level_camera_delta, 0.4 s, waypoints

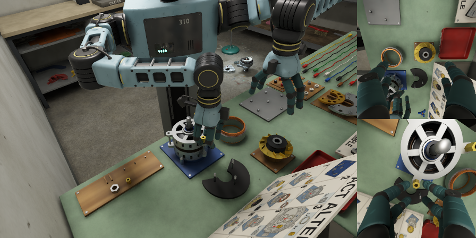R 47 486 472, 0 100 0, 47 0 88, 23, tips 18 -20 131, 19 20 131, -19 19 131, -19 -19 131. L 233 391 524, 0 100 0, 59 0 -81, 110, tips 19 63 131, 19 -63 131, -19 -63 131, -19 63 132. Base. Camera 611, -6 65 76, 100 9 0

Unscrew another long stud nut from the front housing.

R487499490500606500486t500507500i500494500m500492501r500507501 L500500500500500500499t500501500i500499500m500499500r500501500 B500500500
